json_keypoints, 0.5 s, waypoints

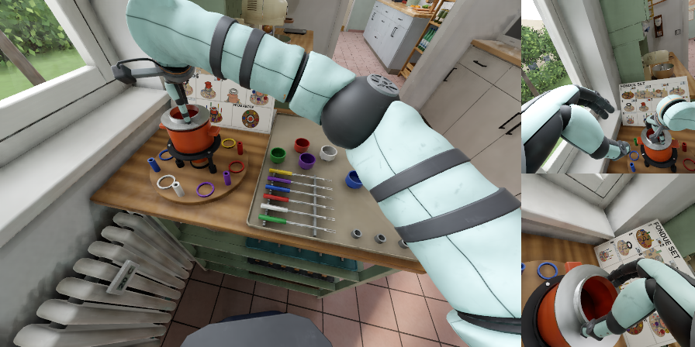R 607 128 196, 1 -1 -100, 95 31 0, 67, tips 13 1 104, 18 80 105, 3 80 105. L 396 226 486, 36 -42 -83, -92 -33 -23, 45, tips 12 -10 104, 20 -67 105, 6 -68 105. Base. Head -6 36. Camera 199 -8 424, 64 -9 -76, -11 -99 3
{"right": {"points": [605.9, 129.7, 316.2, 565.6, 114.8, 196.0, 648.2, 142.1, 196.4], "thumb": [12.7, 0.5, 104.4], "index": [17.5, 80.5, 105.5], "middle": [3.1, 79.8, 105.1]}, "left": {"points": [353.3, 276.5, 585.8, 366.7, 215.7, 478.2, 425.9, 236.8, 493.0], "thumb": [12.1, -10.4, 104.4], "index": [19.9, -67.5, 105.4], "middle": [5.6, -67.7, 105.2]}, "base": [0.0, 0.0, 0.000], "head": [-0.111, 0.634]}

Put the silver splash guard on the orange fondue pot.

{"right": {"points": [606.8, 128.5, 308.2, 572.7, 117.2, 188.2, 641.0, 139.7, 188.2], "thumb": [13.2, 4.9, 105.1], "index": [17.5, 76.4, 106.0], "middle": [3.1, 77.3, 105.1]}, "left": {"points": [353.8, 276.1, 586.0, 366.0, 215.0, 478.4, 425.8, 235.7, 493.0], "thumb": [12.2, -10.5, 104.5], "index": [19.6, -67.5, 105.4]}, "base": [-0.1, 0.0, 0.001]}
